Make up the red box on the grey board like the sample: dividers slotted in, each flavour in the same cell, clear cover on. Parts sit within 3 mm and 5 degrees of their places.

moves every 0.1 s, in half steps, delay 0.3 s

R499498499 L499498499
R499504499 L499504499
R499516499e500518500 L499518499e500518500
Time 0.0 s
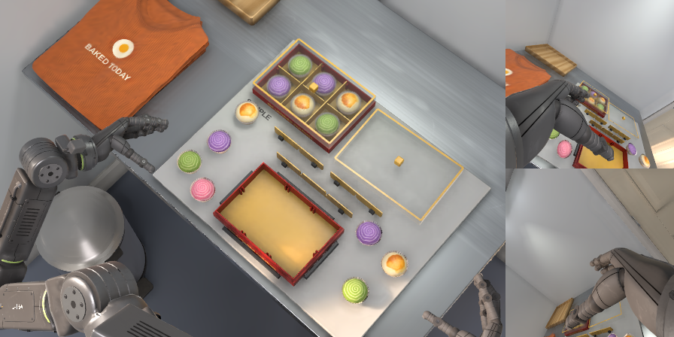C566 R564793321445503584583495555081t513490603i518589604m503590605r489590602l476588586e538847227 L441812398592534479484484403081t513510603i518411604m503411605r489410602l476412586e366839332

R499532496e500534500 L500532497e500534500
R499536496e501540501 L500536497e499540501
R500528497e501530501 L499526499e499530501
R499514499 L499514499
hold
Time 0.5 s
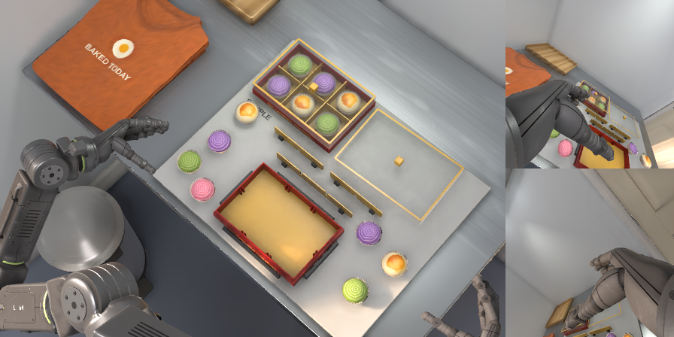C566 R563796321445503584584495555081t513490603i518589604m503590605r489590602l476588586e538850227 L441815398592534479484484403081t513510603i518411604m503411605r489410602l476412586e366842331

hold
hold
hold
Lr500501500
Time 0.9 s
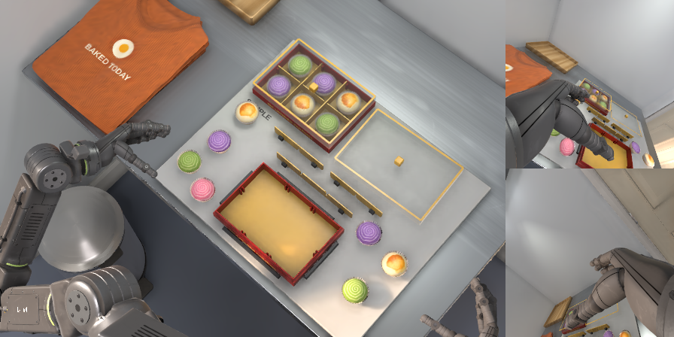C566 R564799321445503584584495555081t513490603i518589604m503590605r489590602l476588586e538853227 L441818398592534479484484403081t513510603i518411604m503411605r489410602l476412586e366845332

Li501500500m501500500r500517501l501507503
Li502500500r501544490l503531505
Lm502500500r502552464l506551488
Lr502536457l505545464
Ll504521461
Lr501501488l500502477
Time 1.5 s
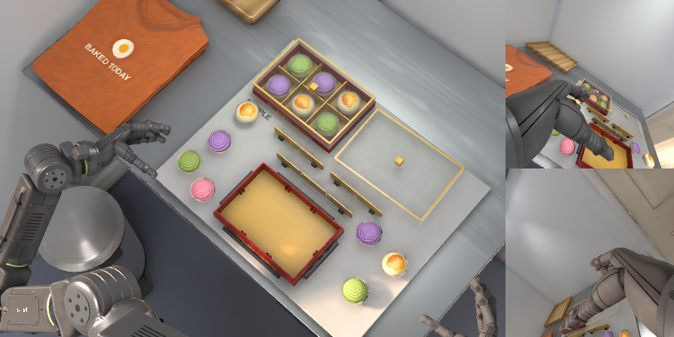C566 R563799321445503584583495555081t513490603i518589604m503590605r489590602l476588586e538854227 L441818398592534479484484403081t513510603i519411604m504411605r490432602l478424590e366845332

Lr500500497l500500494
Lr500499496l500500498
L503498497
L513498499499504496500r500500498
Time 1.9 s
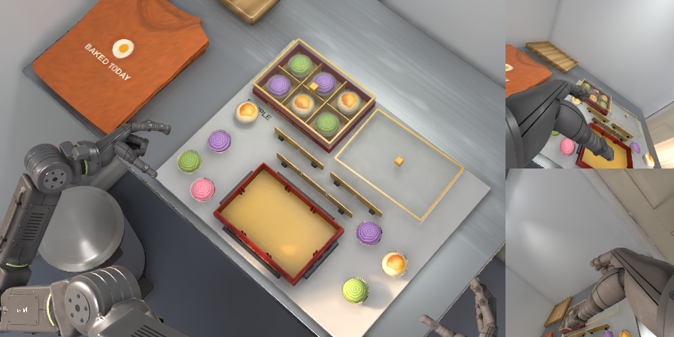C566 R563799321445503584583495555081t513490603i518589604m503590605r489590602l476588586e538854227 L441818398592534479484484403081t513511603i520411604m505411605r492467560l482467552e366845332

L530498501497506492500r500500499
L550496501497510486500e521518535
L569494501496516482500e531524548
L589488498494520477500e540526562
L607484494493524476500e546522573
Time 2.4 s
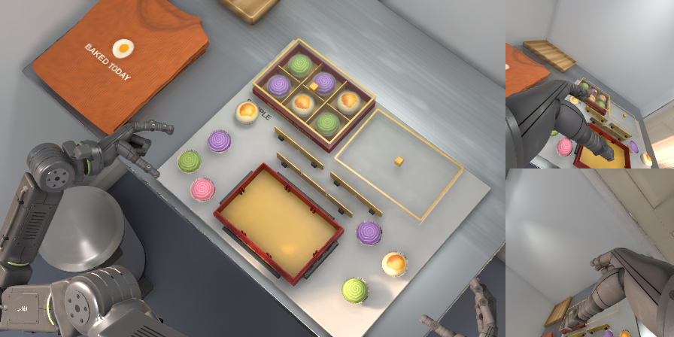C566 R563799321445503584584495555081t513490603i518589604m503590605r489590602l476588586e538854227 L443818398592532477482484403081t513511603i520411604m505411605r492467556l482467550e367846333

L623478484493528476500e554518585
L636474474494532477500e563514593
L645472461497538480500e571506599
L650470446501542484500e577496604
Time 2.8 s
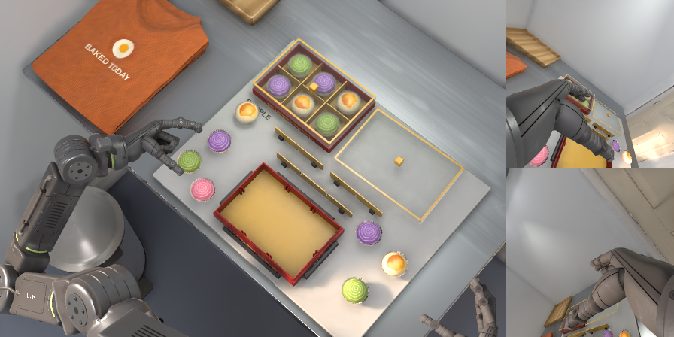C566 R563799321445503584584495555081t513490603i518589604m503590605r489590602l476588586e538854228 L457816398592520467470484406081t513511603i520411604m505411605r492466555l482467550e372850342

L648472433508544489500e580482607
L643476424514544494500e581470606
L633484417520544500500e580454604
L621494417523540506500e574440599
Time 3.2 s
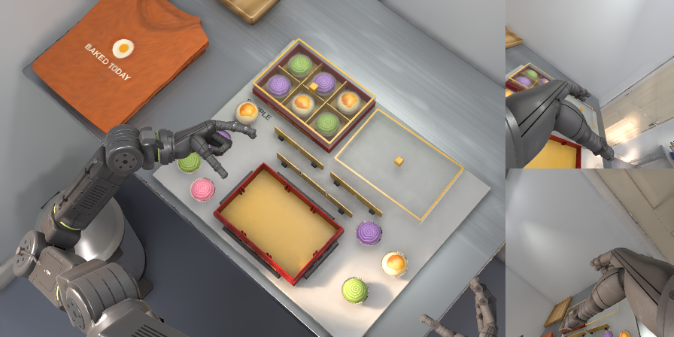C566 R563799321445503584584495555081t513490603i518589604m503590605r489590602l476588586e538854227 L481812392585508447449487415081t513511603i520411604m506411605r492466555l482467550e383851359

L606508425527534510500e564426592
L589522436528528514500e553416583
L571536454531522517500e538408572
L552548476531514520500e527404561
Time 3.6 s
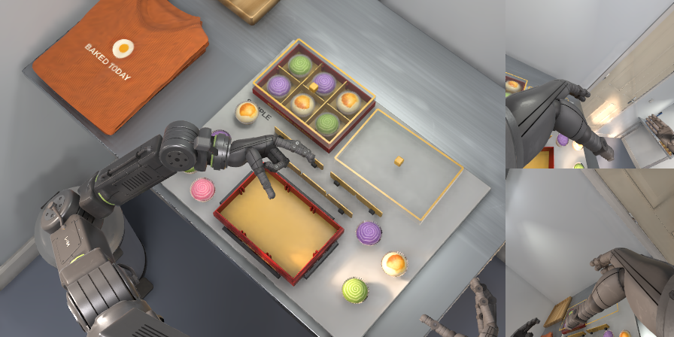C566 R564799321445503584584495555081t513490603i518589604m503590605r489590602l476588586e538854227 L504809379569513428428495430081t513511603i520411604m506411605r492466555l482467550e397845377

L534556500533506521500e513402549
L517562525531500522500e500406537
L502562544530494521500e490408527
L488560561528490520500e483416517
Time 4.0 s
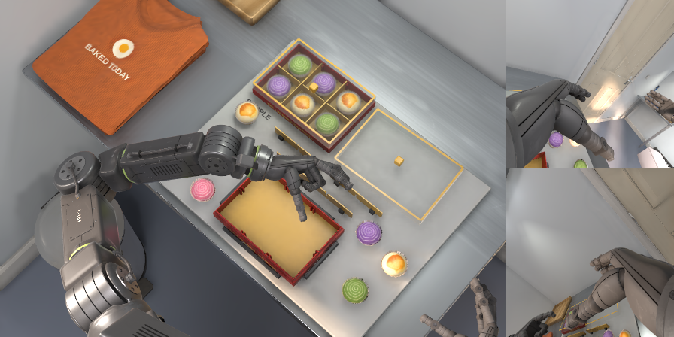C566 R564799321445503584584495555081t513490603i518589604m503590605r489590602l476588586e538854227 L518815370555531423419499441081t513511603i520411604m506411605r492466555l482467550e404830389

L478556571524486518500e475430509
L469550577521484515500e473442502
L462544575518482515500e469450497
L459538572516482513500e472460494
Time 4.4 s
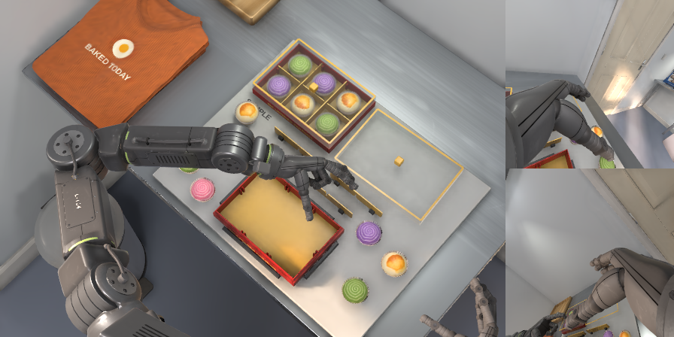C566 R564799321445503584584495555081t513490603i518589604m503590605r489590602l476588586e538854227 L519826376551550431420499440081t513511603i520411604m506411605r492466555l482467550e403815395

L459532564513484510500e473470493
L463526554510486507500e476476493
L470520541509490506500
L477512528504492504500
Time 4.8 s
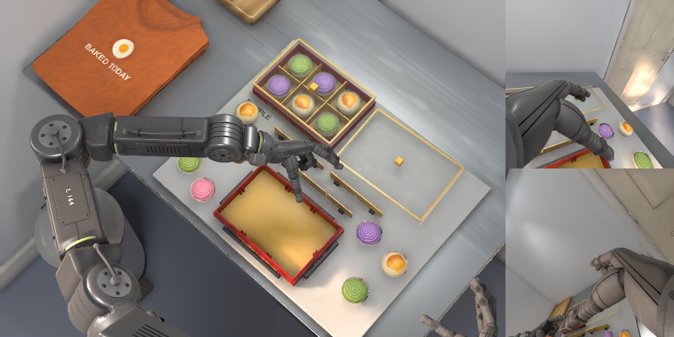C566 R563799321445503584584495555081t513490603i518589604m503590605r489590602l476588586e538854227 L514834389553562442426499432081t513511603i520411604m506411605r492466555l482467550e398806394

L487506516503496503500
L494502506
L497500500
hold
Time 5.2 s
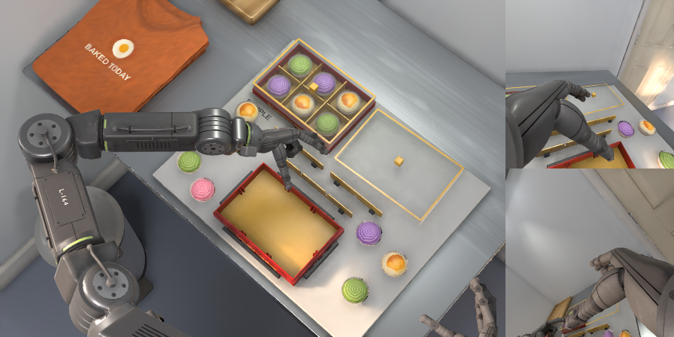C566 R563799321445503584583495555081t513490603i518589604m503590605r489590602l476588586e538854227 L509838397554566448431500428081t513511603i520411604m506411605r492466555l482467550e394802393

hold
hold
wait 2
L499496496
hold
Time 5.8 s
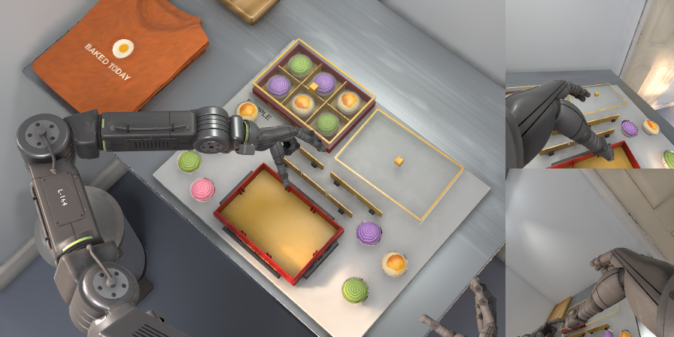C566 R563799321445503584583495555081t513490603i518589604m503590605r489590602l476588586e538854227 L508839398554567449432500427081t513511603i520411604m506411605r492466555l482467550e394802393

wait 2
L501508499503500503500t500498501i500505501m500502500
L504518501507500507500t500493501i500510501m500508500
L510538504513500513500t500489501i500514501m500512500
L513558507520500520500t500487501i500512500m500512500
L518576510526500525500t500488500i500511500m500512500
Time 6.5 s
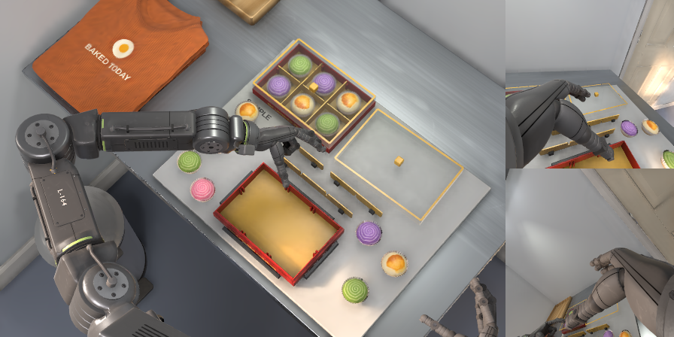C566 R563799321445503584583495555081t513490603i518589604m503590605r489590602l476588586e538854227 L508839398554567449432500427081t513510603i520413605m505411605r492466555l482467550e394802393

L521588513528500531500t500489500i500511500m500512500
L521588513528498531500t500489500i500511500m500512500e561530515
L520580511528498528500t500489500i500512500m500512500
L514560508523500523500t500490500i500511500m500512500
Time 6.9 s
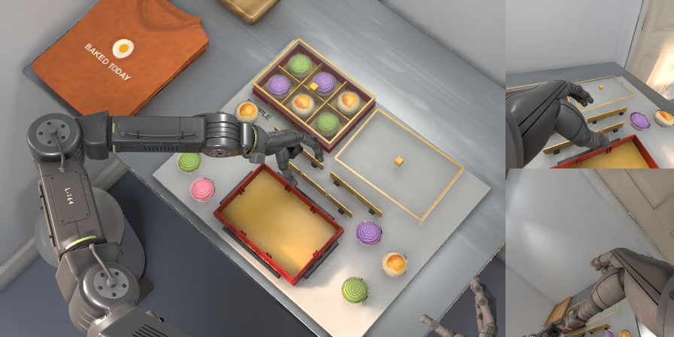C566 R563799321445503584584495555081t513490603i518589604m503590605r489590602l476588586e538854227 L510848400547577456431500427056t513496605i520429606m505426605r492466555l482467550e399805394

L509542506516500515500t500490500i500506500m500508500
L504522501t500491500i500504500m500505500
Lt500495500m500503500
Lt500497499i500504499m500503499
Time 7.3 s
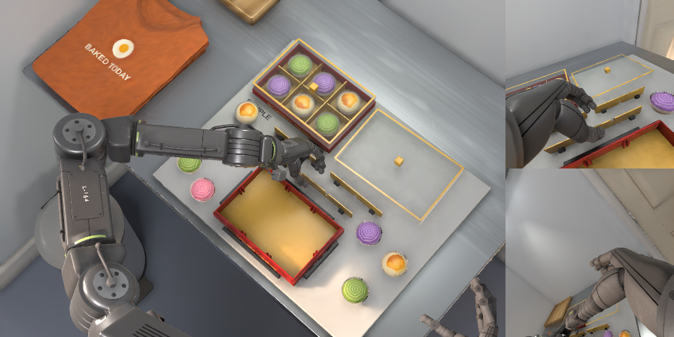C566 R564799321445503584584495555081t513490603i518589604m503590605r489590602l476588586e538854227 L513862402533589469432500427028t513483605i520443606m505441605r492466555l482467550e408810397

L499500499i500501500m500502500
Lt500499500
Li500499500
hold
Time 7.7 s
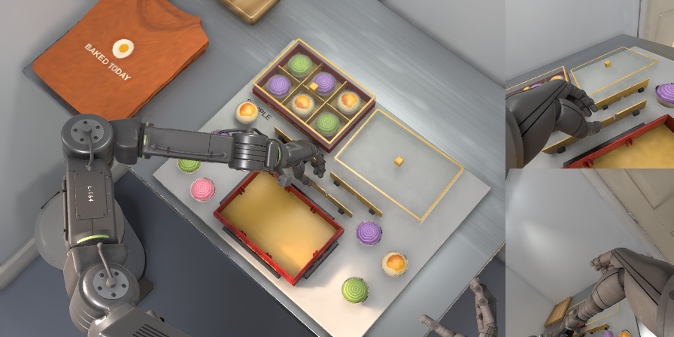C566 R563799321445503584584495555081t513490603i518589604m503590605r489590602l476588586e538854227 L514865403530591472432500427014t513475604i520448605m505447605r492466555l482467550e410811397

hold
L499504499
L499510499
L500520497503500500500
L501528499
L500532497
L499532499
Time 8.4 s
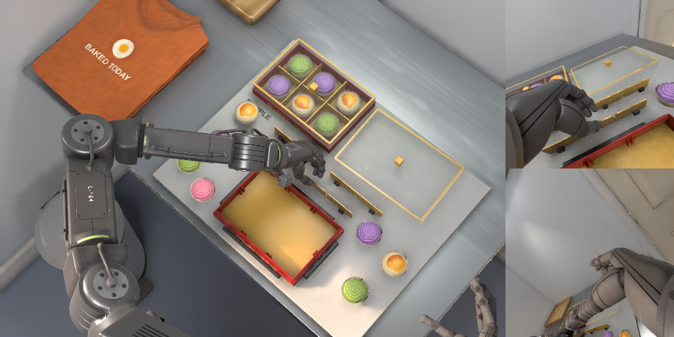C566 R563799321445503584584495555081t513490603i518589604m503590605r489590602l476588586e538854227 L514866403530591472432500427014t513474605i520448605m505448605r492466555l482467550e410812397

L499526499
L499518499t500497500i500503500m500503500
L499510499t500495500i500505500m500505500
Lt500495500i500505500m500506500
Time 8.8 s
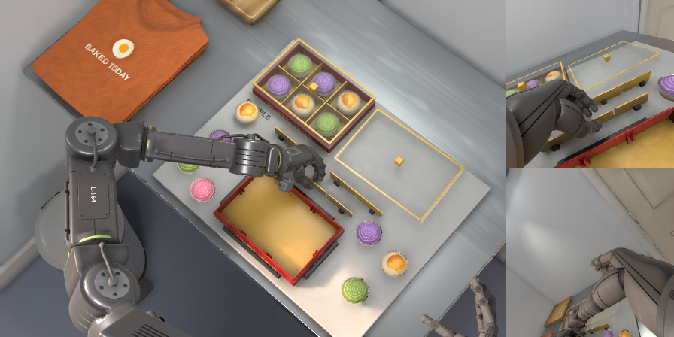C566 R564799321445503584584495555081t513490603i518589604m503590605r489590602l476588586e538854227 L514871403530591473432500427014t513474605i520448605m505448605r492466555l482467550e411814397

Lt500495500i500505500m500506500
L500500497t500495500i500505500m500506500
Lt500495500i500505500
Lt500497498i500501499m500502498
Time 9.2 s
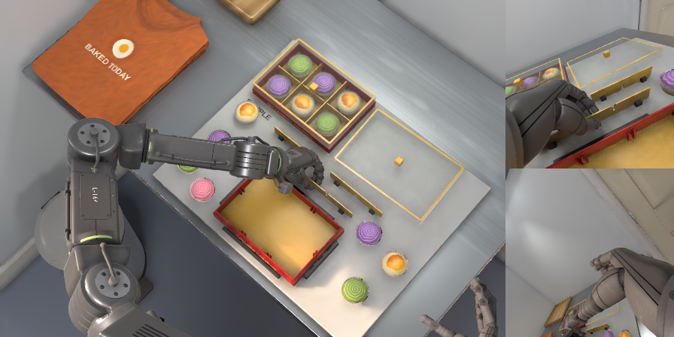C566 R563799321445503584584495555081t513490603i518589604m503590605r489590602l476588586e538854227 L514874403530592473432500427006t513470605i520452605m505452606r492466555l482467550e411815397

Lt500492497i499502498m499504497r500500498l501500498
Li499502498
L499498499i499504499m499505498r500500497l501500498
Lt501493498l500500498
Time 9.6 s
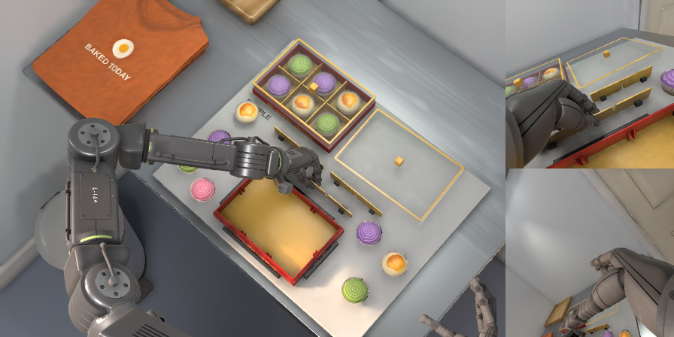C566 R563799321445503584583495555081t513490603i518589604m503590605r489590602l476588586e538854227 L514874403530592473432501427000t513467605i520456606m506455606r492466555l482467550e411815397

Lr500500498l500500498
Lr500500498l500500498
hold
Lr500500498l500499498
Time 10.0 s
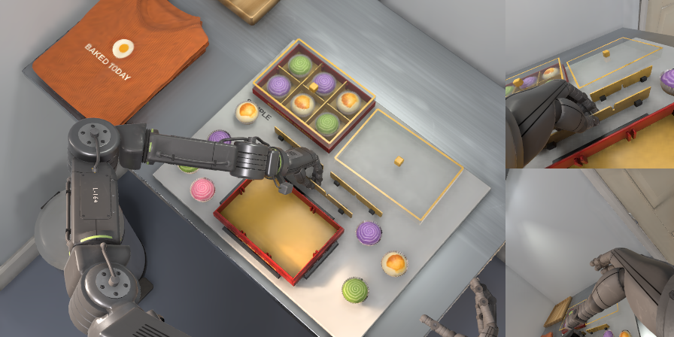C566 R563799321445503584584495555081t513490603i518589604m503590605r489590602l476588586e538854227 L514874403530592473432501427000t513466604i520455605m505455606r492466553l483467548e411815397

L499494499
L499488499
L500478497
L499464496r500499499l500499499
L494454492
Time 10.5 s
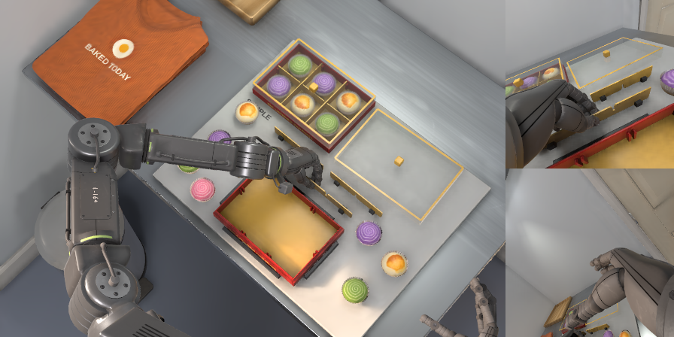C566 R564799321445503584584495555081t513490603i518589604m503590605r489590602l476588586e538854227 L514874403530592473432501427000t513466605i520456605m505456606r492467550l482466545e411815397

L487446487
L474450472
L457460455r499499499
L440476435
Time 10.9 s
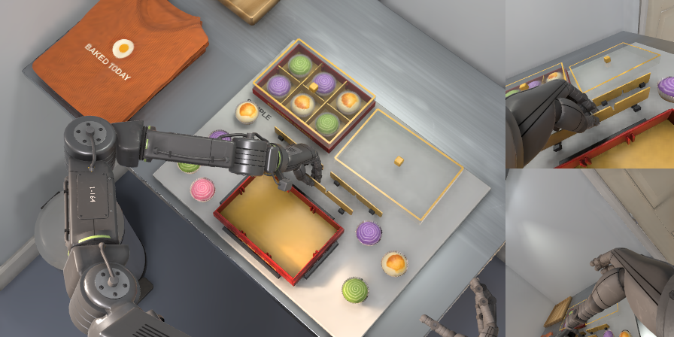C566 R563799321445503584583495555081t513490603i518589604m503590605r489590602l476588586e538854227 L513868403530592473432501427000t513467605i520456605m505456606r492466549l482465544e410813397

L426488421
L425500420
L432508427
L450514445
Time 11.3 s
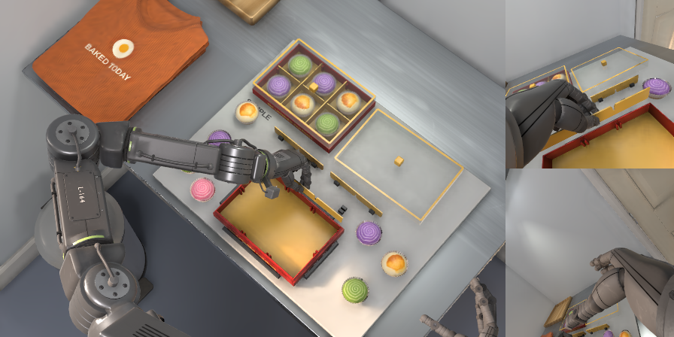C566 R563799321445503584583495555081t513490603i518589604m503590605r489590602l476588586e538854227 L506862395530592473432501427000t513467605i520456605m505456606r491465548l482465544e404809396

L470516465
L483514480
hold
hold
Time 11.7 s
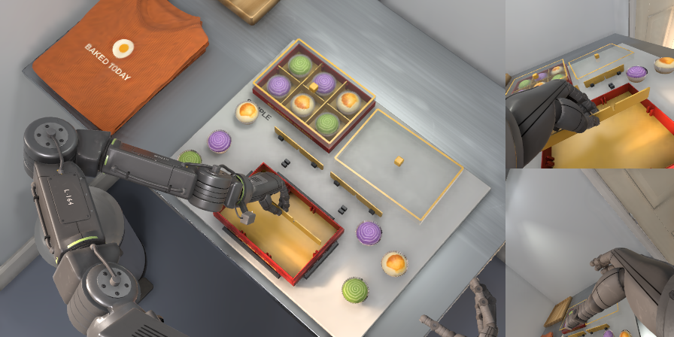C566 R563799321445503584583495555081t513490603i518589604m503590605r489590602l476588586e538854227 L496863384530592473432501427000t513467605i520456605m505456606r491465548l482465544e395806393

hold
hold
hold
hold
hold
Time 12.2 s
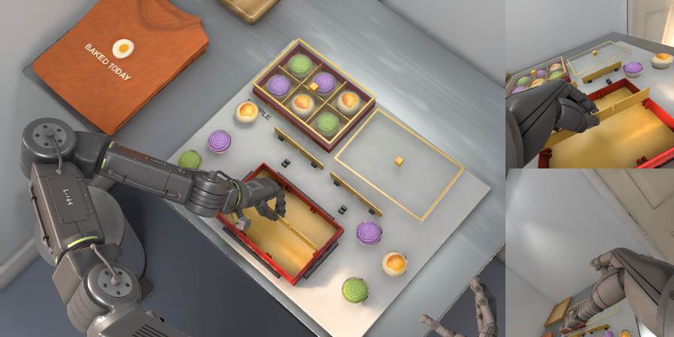C566 R563799321445503584583495555081t513490603i518589604m503590605r489590602l476588586e538854227 L494865383530592473432500427000t513467605i520456605m505456606r491465548l482465544e393805392

L501500499501500499500
L501500499501502496500
L500502500503502494500
L499504499503502494500
L499508499
L499510499
L500512497500500497500
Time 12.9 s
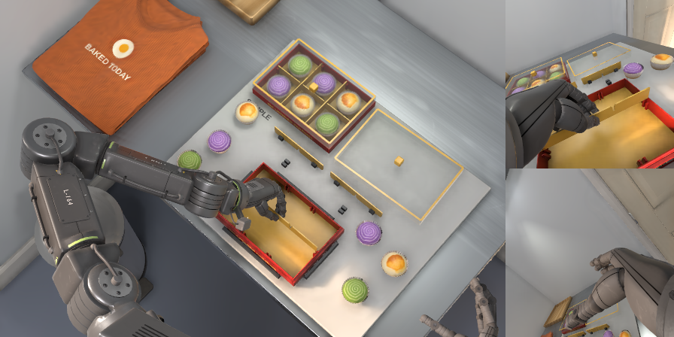C566 R563799321445503584584495555081t513490603i518589604m503590605r489590602l476588586e538854227 L495865383531591473431502427000t513467605i520456605m505456606r491465548l482465544e393805392

L500512497
L499512499
L499512499
L499514499
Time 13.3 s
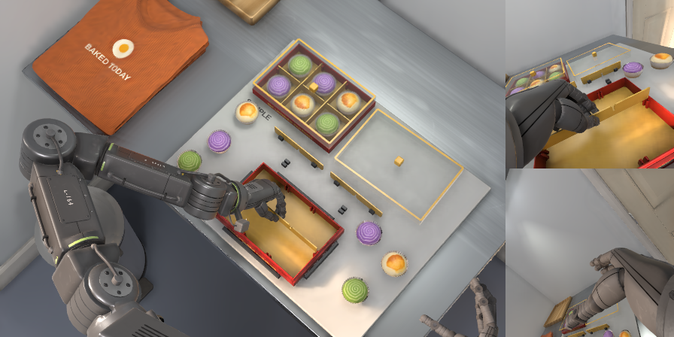C566 R563799321445503584584495555081t513490603i518589604m503590605r489590602l476588586e538854227 L495867383533591474431504428000t513467605i520456605m505456606r491465548l482465544e393806392

L499514499
L499514499
L499512499
L500512497
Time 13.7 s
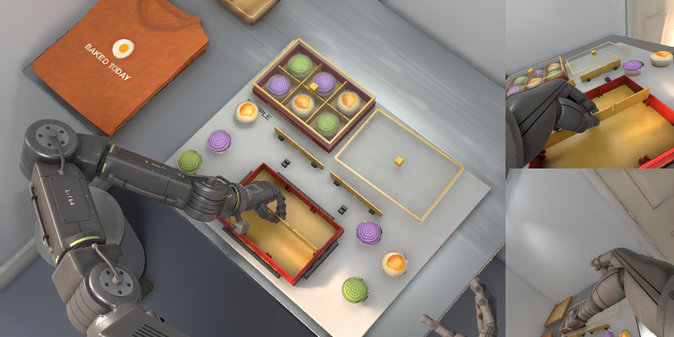C566 R563799321445503584584495555081t513490603i518589604m503590605r489590602l476588586e538854227 L495869383533591474431504428000t513467605i520456605m505456606r491465548l482465544e394807392

L500510497
L499510499t500496499i499502499m500502499
L499506499t500501500i500501500m500501500
Li500499500m500499500
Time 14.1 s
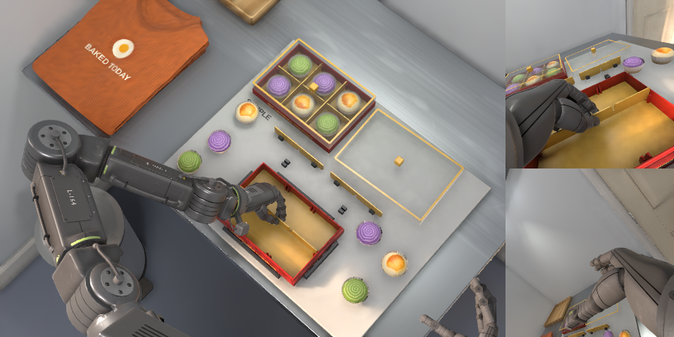C566 R563799321445503584584495555081t513490603i518589604m503590605r489590602l476588586e538854227 L495872383533591474431504428000t513467605i520456605m505456606r491465548l482465544e394808392

Lt500501500i500498500m500498500
Lt500502500i500497500m500497500
Lt500503500i500497500m500497500
Lt500505500i500494500m500493500r500501502l500500501
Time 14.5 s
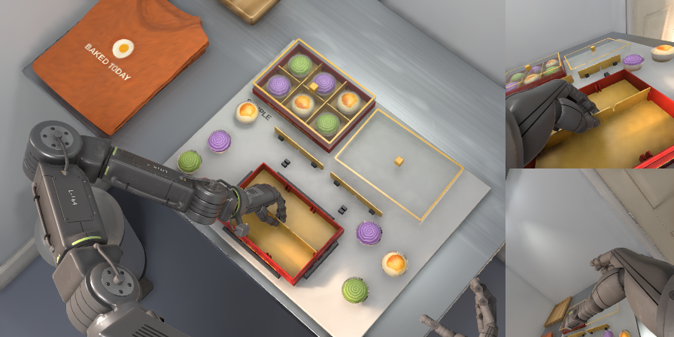C566 R563799321445503584584495555081t513490603i518589604m503590605r489590602l476588586e538854227 L495873383533591474431504428000t513468605i520455606m505456606r491465548l482465544e394808392

Lr501502503
Lr500501505l501502503
Lr500500504l501502503
L499494499r500500502l500501502
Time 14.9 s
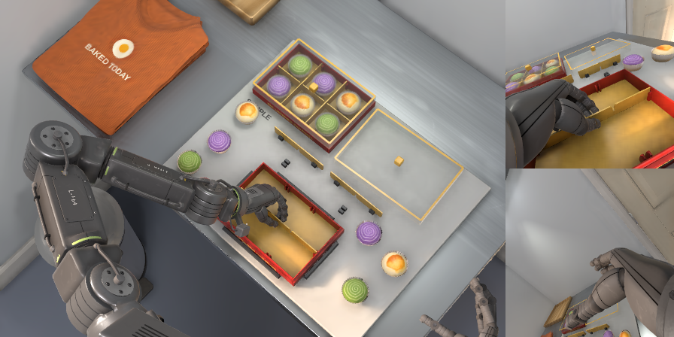C566 R563799321445503584584495555081t513490603i518589604m503590605r489590602l476588586e538854227 L495873383533591474431504428008t512471605i520451605m505451606r491465548l482465544e395808392

L499484499r500500502l500500501
L499466499l500500501
L500450500l500500501
L503442508501500501500r500500501l500500501
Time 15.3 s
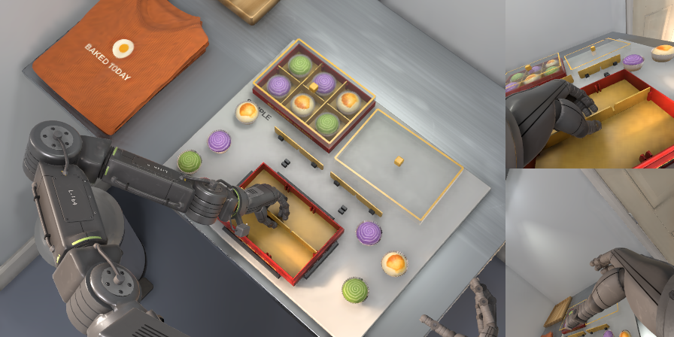C566 R563799321445503584583495555081t513490603i518589604m503590605r489590602l476588586e538854227 L495873383533591474431504428014t512474605i520448606m505447606r492466553l482467547e394808392

L504440524504500504500l500500501
L507456549509500506500l500500501
L513472575510498507500l500500501
L517492599513496510500
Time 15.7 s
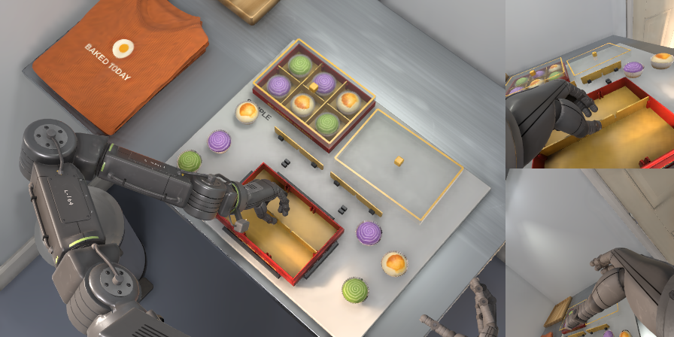C566 R563799321445503584583495555081t513490603i518589604m503590605r489590602l476588586e538854227 L495866383533591474431505428014t513474605i520448606m505447606r492467555l482467548e393806392

L520504613514496511500
L522512620517496511500e541512515
L522514623518496513500
L520514616518496513500
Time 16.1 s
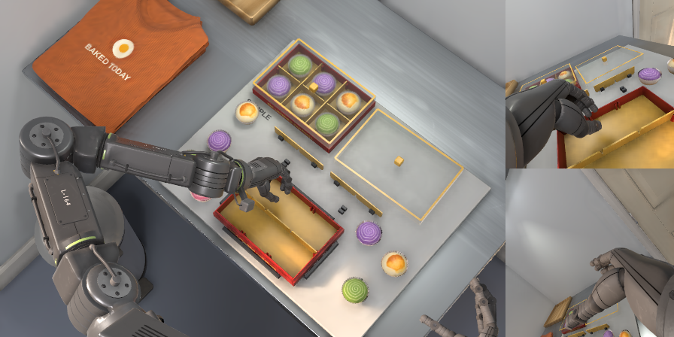C566 R563799321445503584584495555081t513490603i518589604m503590605r489590602l476588586e538854227 L497861395529593479431505427014t513474605i520448606m505447606r492467555l482467549e394805393

L517514605517496511500
L513510581514498508500
L510506558
L504502533506498503500
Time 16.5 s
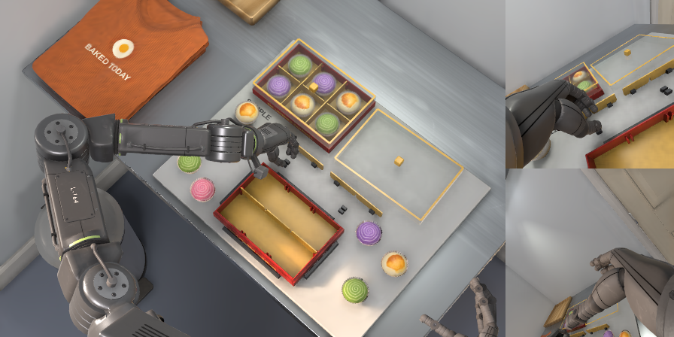C566 R563799321445503584584495555081t513490603i518589604m503590605r489590602l476588586e538854227 L500863415523597488432507427014t513474605i520448606m505447606r492467555l482467550e400807395

hold
hold
hold
hold
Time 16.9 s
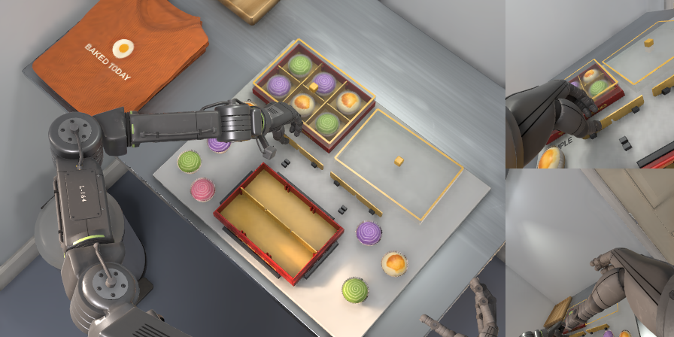C566 R563799321445503584584495555081t513490603i518589604m503590605r489590602l476588586e538854227 L502865427519598494433508426014t513474605i520448606m505447606r492467555l482467550e405809396

L501504499
L501512499
L500522500
L499530499
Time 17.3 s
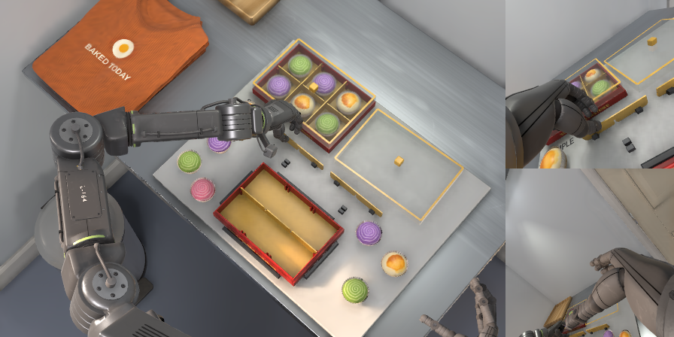C566 R563799321445503584584495555081t513490603i518589604m503590605r489590602l476588586e538854227 L502865428519598494433508426014t513474605i520448606m505447606r492467555l482467550e406809396

L500534497
L500534497
L499526499503500500500
L499518499t500496500i500503500m500504500
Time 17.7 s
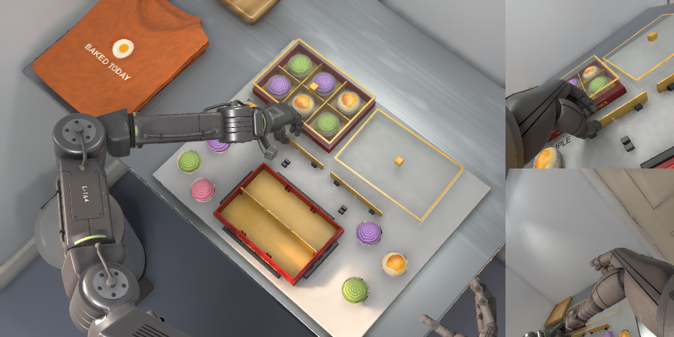C566 R563799321445503584584495555081t513490603i518589604m503590605r489590602l476588586e538854227 L502869428519598494433508426014t513474605i520448606m505447606r492467555l482467550e406810396

Lt500494500i500506500m500506500
L500504497500500500500t500494500m500506500
L500502497t500494499i500506499m500506499
Lt500494499i500506499m500506499
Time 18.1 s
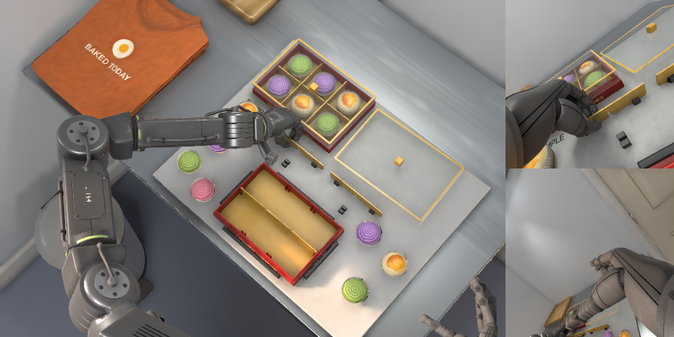C566 R563799321445503584584495555081t513490603i518589604m503590605r489590602l476588586e538854227 L502873428519598495433509426011t513472605i520449606m505449606r492467555l482467550e407812396

Lt500495498i500503499m500503498l501500500
Lt501492497i499503499m500503498r500500498l501500498
Lm500502498
Lt501492498i499503499m500503499r500500497
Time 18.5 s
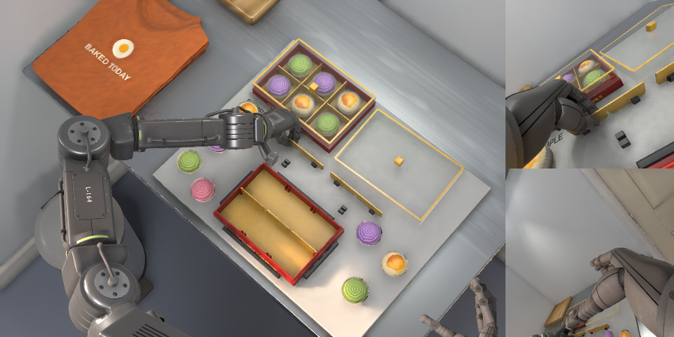C566 R563799321445503584583495555081t513490603i518589604m503590605r489590602l476588586e538854227 L502874428519598495433509426000t512467605i520455605m505455606r492467555l482467550e408812396

Li499504499l500500498
Lr500500498
hold
Li499504498m500504498r500500498l500499498
hold
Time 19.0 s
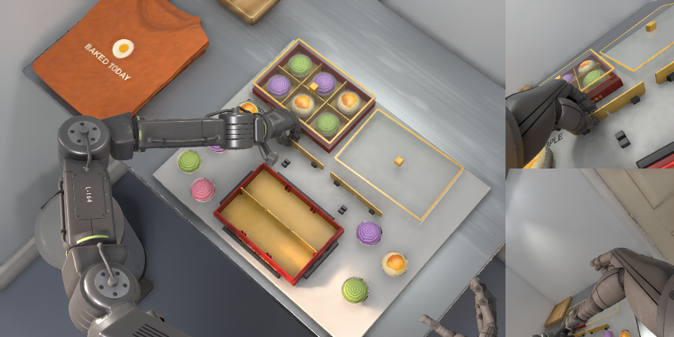C566 R563799321445503584583495555081t513490603i518589604m503590605r489590602l476588586e538854227 L502874428519598495433509426000t513466605i520455606m505455605r492467552l482467547e408812396

hold
L499492499
L499484499r500499499l500499499
L499468499
L500456497
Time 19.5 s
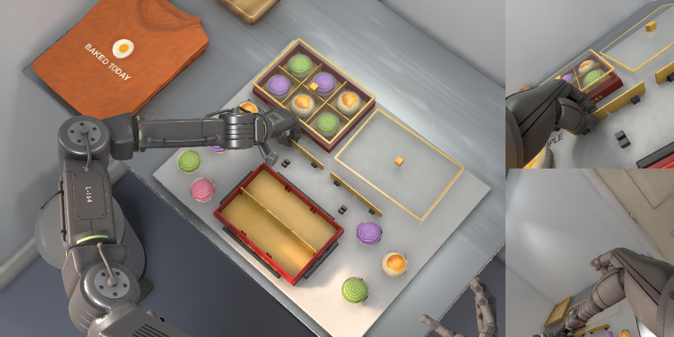C566 R563799321445503584583495555081t513490603i518589604m503590605r489590602l476588586e538854227 L502874428519598495433509426000t513466605i520455605m506455605r492467550l482466545e408812396

L499448496500504500500
L497446492500508500500r500499499
L496454484500518500500
L493466476500526500500
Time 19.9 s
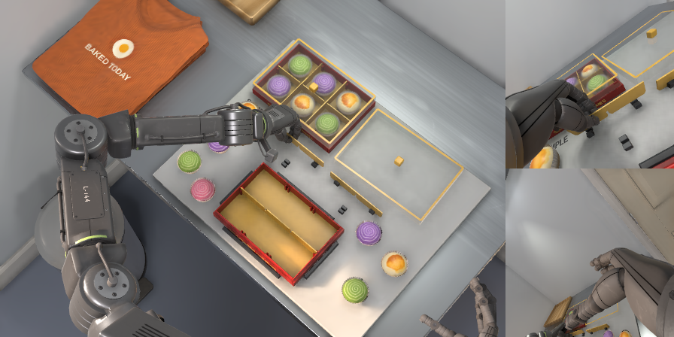C566 R563799321445503584583495555081t513490603i518589604m503590605r489590602l476588586e538854227 L502869428519598495433509426000t513466605i520455605m506455605r492466549l482465544e407811396

L491480472500536500500
L491490466500542500500
L489496463500544500500
L489498463500546500500
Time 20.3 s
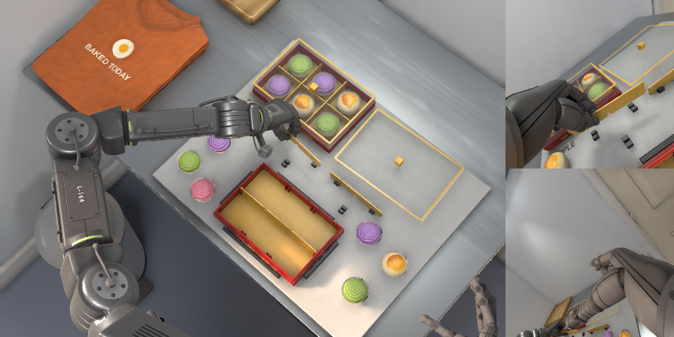C566 R563799321445503584583495555081t513490603i518589604m503590605r489590602l476588586e538854227 L502862426518598493426509434000t513466605i520455605m506455605r492465548l482465544e404808396

L489498463499546499500
L489498463499548499500
L489498463499548499500
L490496462500548500500
